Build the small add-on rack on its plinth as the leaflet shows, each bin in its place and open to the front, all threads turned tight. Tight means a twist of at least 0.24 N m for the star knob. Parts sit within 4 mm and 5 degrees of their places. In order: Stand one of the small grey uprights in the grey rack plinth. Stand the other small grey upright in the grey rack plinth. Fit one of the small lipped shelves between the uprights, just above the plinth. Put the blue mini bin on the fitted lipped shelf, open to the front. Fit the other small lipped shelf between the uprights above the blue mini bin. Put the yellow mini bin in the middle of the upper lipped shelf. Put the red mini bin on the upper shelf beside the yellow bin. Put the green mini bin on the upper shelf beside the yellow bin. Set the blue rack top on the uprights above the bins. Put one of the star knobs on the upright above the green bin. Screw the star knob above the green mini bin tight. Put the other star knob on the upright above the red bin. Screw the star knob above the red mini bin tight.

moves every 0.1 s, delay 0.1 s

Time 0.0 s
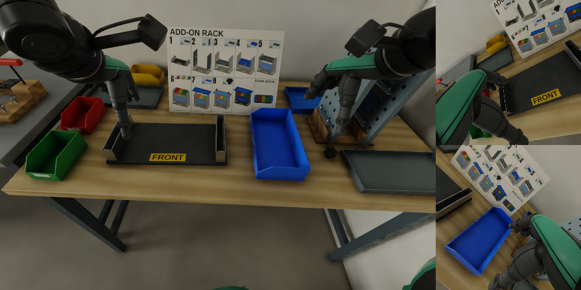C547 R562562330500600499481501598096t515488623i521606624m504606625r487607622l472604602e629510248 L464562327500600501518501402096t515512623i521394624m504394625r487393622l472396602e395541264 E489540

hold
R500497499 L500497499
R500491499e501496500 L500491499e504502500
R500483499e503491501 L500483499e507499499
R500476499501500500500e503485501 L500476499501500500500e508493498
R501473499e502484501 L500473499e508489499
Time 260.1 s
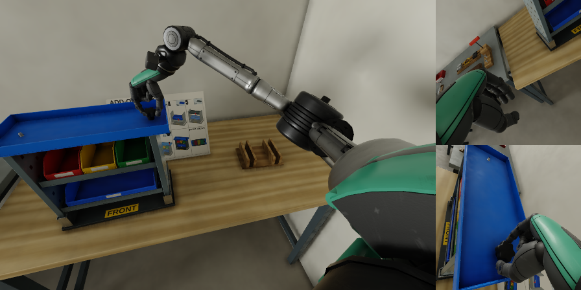C539 R456570373495600499403495524024t515520624i514572625m507545569r490542562l478541556e551552333 L361584251501600497536497407022t515472625i522435625m504435625r487435621l472433609e405574166 E466538

Rt483505500i516495500
Rt484508500i516492500
Rt492509500i509491499
Rt502512500i499489498
Rt509514499i492487497
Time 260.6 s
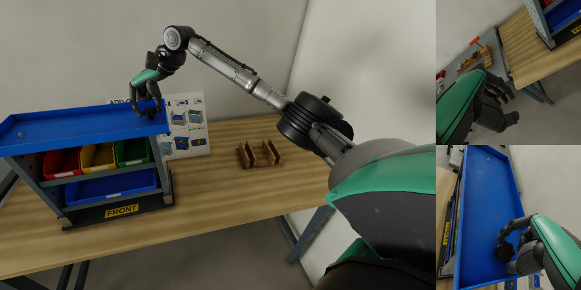C539 R456570374495600499403496524012t496527624i534564625m506545569r490542562l478541556e551552333 L361584251501600497536497407022t515472625i522435625m504435625r487435621l472433609e405574165 E466538

Rt511515499i491486497
R500500500t513510500i493489497
Rt513510499i493489496
Rt514510498i492489495
Rt513511497i491489495
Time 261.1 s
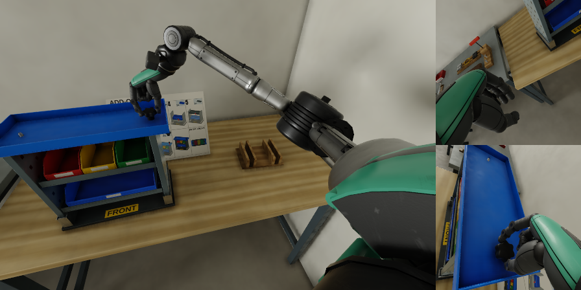C539 R456570374495600499403495524012t501527625i530564626m506545569r490542562l478541556e552552333 L361584251501600497536497407022t515472625i522435625m504435625r487435621l472433609e405574165 E466538

Rt513512497i491488496
Rt513514496i492487496
Rt513515496i494487496
Rt511516496i496486496
hold
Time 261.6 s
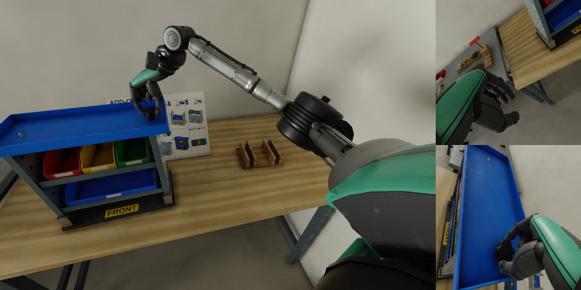C539 R456570374495600499403495524019t513523625i518569626m506545569r490542562l478541556e552552333 L361584251501600497536497407022t515472625i522435625m504435625r487435621l472433609e405574165 E466538

Rt502499499i498502500
Rt500496499i498504500
Rt498497500i501504500
Rt492499500i508501500
Rt485503500i515497500
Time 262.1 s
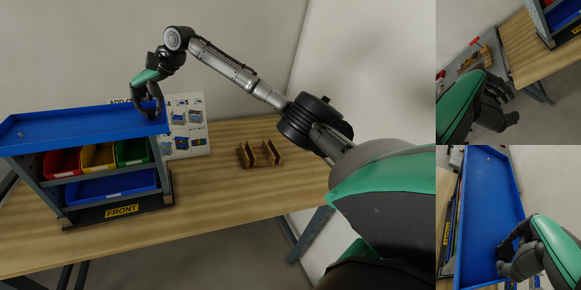C539 R456570373495600499403496524024t515520624i516573626m506545569r490542562l478541556e552552333 L361584251501600497536497407022t515472625i522435625m504435625r487435621l472433609e405574166 E466538

Rt482508500i516493500
Rt488509500i511492500
Rt498511500i502490499
Rt507513499i495487497
Rt511515499i492485496
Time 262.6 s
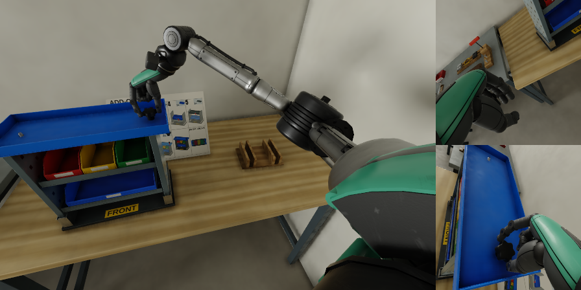C539 R456570374495600499403496524011t496528624i533564626m506545569r490542562l478541556e551552333 L361584251501600497536497407022t515472625i522435625m504435625r487435621l472433609e405574165 E466538

Rt513511500i492488497
Rt514510499i492488496
Ri491488496
Rt514511497i491488495
Rt514513497i491488495
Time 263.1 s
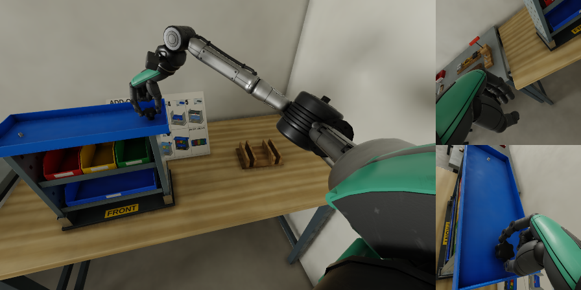C539 R456570374495600499403495524014t502526625i529565626m506545569r490542562l478541556e552552333 L361584251501600497536497407022t515472625i522435625m504435625r487435621l472433609e405574165 E466538

Rt514514496i492487495
Rt513515496i493486496
Rt511516496i494485496
Rt509517496
Rt502500499i497500499
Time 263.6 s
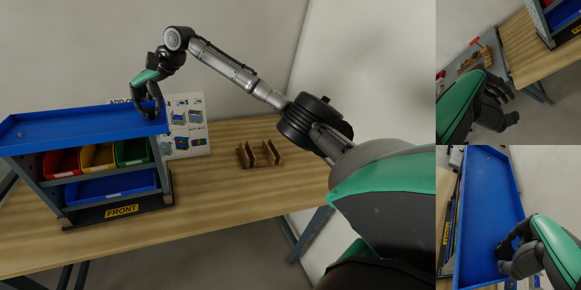C539 R456570374495600499403496524019t515523625i516569626m506545569r490542562l478541556e552552333 L361584251501600497536497407022t515472625i522435625m504435625r487435621l472433609e405574165 E466538

Rt500497499i499503500
Rt499497499i500503500
Rt495498500i505502500
Rt487502500i512499500
Rt483506500i517494500
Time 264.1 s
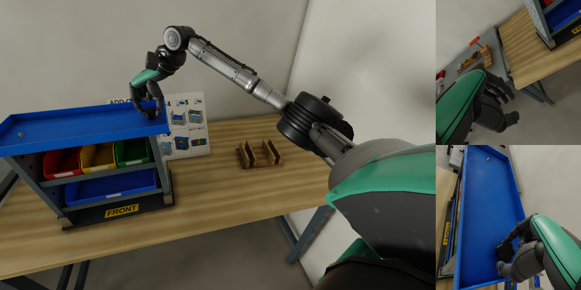C539 R456570374495600499403495524024t513519624i517573626m506545569r490542562l478541556e551552333 L361584251501600497536497407022t515472625i522435625m504435625r487435621l472433609e405574166 E466538

Rt485509500i515492500
Rt494510500i506491499
Rt504512500i497489498
Rt510515499i492486497
Rt513512500i492487497
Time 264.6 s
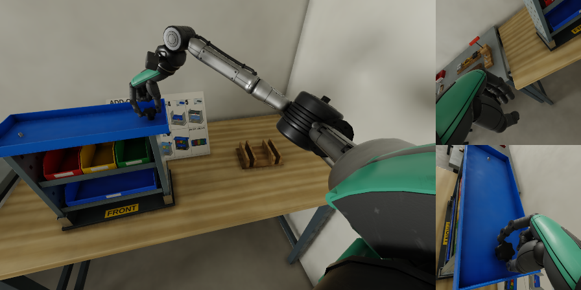C539 R456570374495600499403496524011t497528624i533564625m506545569r490542562l478541556e551552333 L361584251501600497536497407022t515472625i522435625m504435625r487435621l472433609e405574165 E466538

R500500500t513511499
Rt514511499i492488496
Rt514512498i491488495
Rt514513497i490488495
Rt514514496i491487495
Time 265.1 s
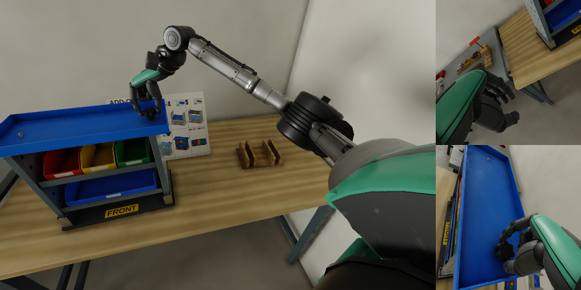C539 R456570374495600499403495524016t503525625i528567626m506545569r490542562l478541556e552552333 L361584251501600497536497407022t515472625i522435625m504435625r487435621l472433609e405574165 E466538

Rt513515496i492486496
Rt512516496i494485496
Rt510517496
Rt504502499i497499499
Rt501499499i498501499
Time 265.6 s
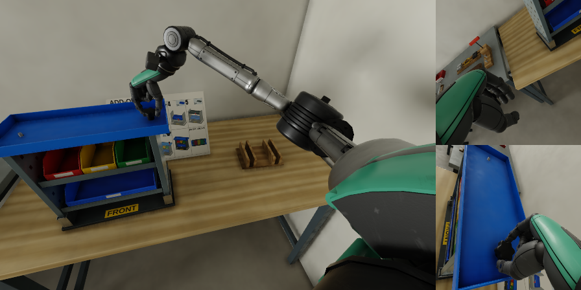C539 R456570374495600499403495524020t515523625i515570626m506545569r490542562l478541556e552552333 L361584251501600497536497407022t515472625i522435625m504435625r487435621l472433609e405574165 E466538

Rt501497499i499503499
Rt498498500i503502500
Rt491500500i509500500
Rt484505500i515495500
Rt483508500i516492500
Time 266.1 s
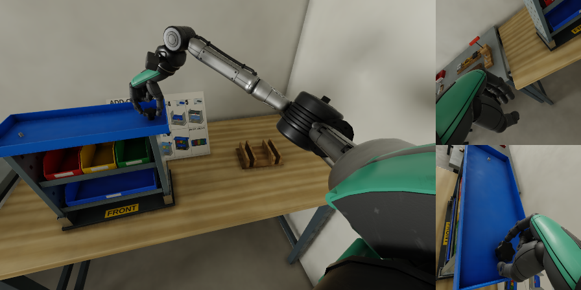C539 R456570373495600499403496524024t510520624i521573625m506545569r490542562l478541556e552552333 L361584251501600497536497407022t515472625i522435625m504435625r487435621l472433609e405574166 E466538

Rt490509500i510491500
Rt500511500i501490499
Rt508514499i494487497
Rt511515498i491485496
Rt513511499i492488496
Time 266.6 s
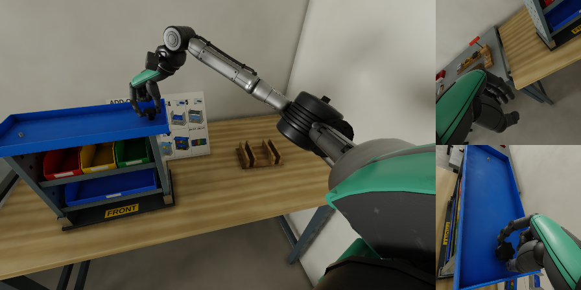C539 R456570373495600499403496524010t497529624i533563625m506545569r490542562l478541556e551552333 L361584251501600497536497407022t515472625i522435625m504435625r487435621l472433609e405574165 E466538

Rt513510499i492488496
Rt514510499i492488496
Rt514511498i491488496
Rt515512497i491488495
Rt515514496i491488495
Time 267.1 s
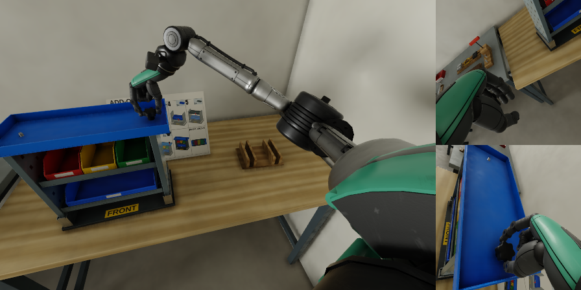C539 R456570373495600499403495524016t502525625i526566626m506545569r490542562l478541556e552552333 L361584251501600497536497407022t515472625i522435625m504435625r487435621l472433609e405574165 E466538

Rt515515496i493487495
Ri495485496
Rt510517496i497485496
Rt503501500i497500500
Rt502497500i499503500
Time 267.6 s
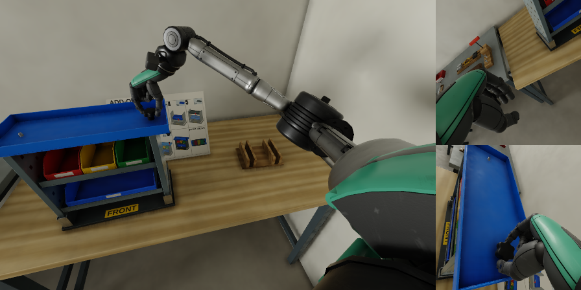C539 R456570374495600499403496524020t515522625i515570626m506545569r490542562l478541556e552552333 L361584251501600497536497407022t515472625i522435625m504435625r487435621l472433609e405574165 E466538

Rt500497499i501503500
Rt494499499i507501499
Rt486503500i513497500
Rt482507500i516493500
Rt486510500i513491500
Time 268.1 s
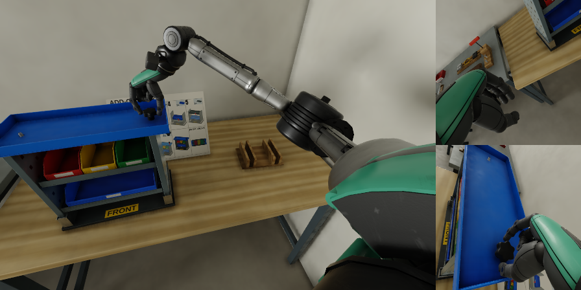C539 R456570374495600499403496524023t506520624i525571626m506545569r490542562l478541556e552552333 L361584251501600497536497407022t515472625i522435625m504435625r487435621l472433609e405574165 E466538

Rt495510500i504491499
Rt505513500i496488498
Rt510514499i492486497
Rt512509499i493489497
Rt512509499
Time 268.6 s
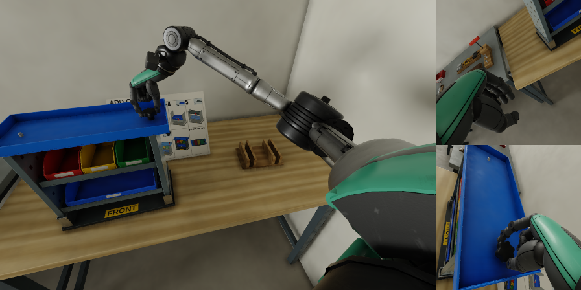C539 R456570374495600499403496524007t498531624i531562626m506545569r490542562l478541556e552552333 L361584251501600497536497407022t515472625i522435625m504435625r487435621l472433609e405574165 E466538

Rt513509499i493490496
Rt513510498i492490496
Rt514510497i491490495
Rt515511497i492489496
Rt515513497i493488496
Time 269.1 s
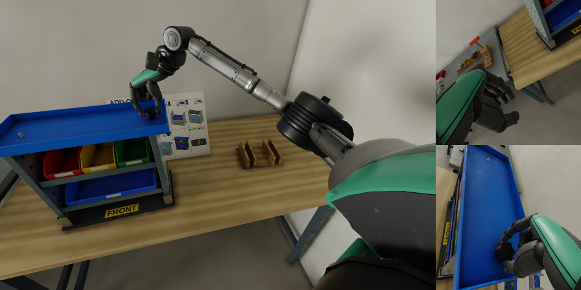C539 R456570374495600499403495524015t504525624i524566626m506545569r490542562l478541556e552552333 L361584251501600497536497407022t515472625i522435625m504435625r487435621l472433609e405574165 E466538

Rt513515496i494487496
Rt511516496
Rt505501499i496501500
Rt503498499i498503500
Rt502497500i499504500
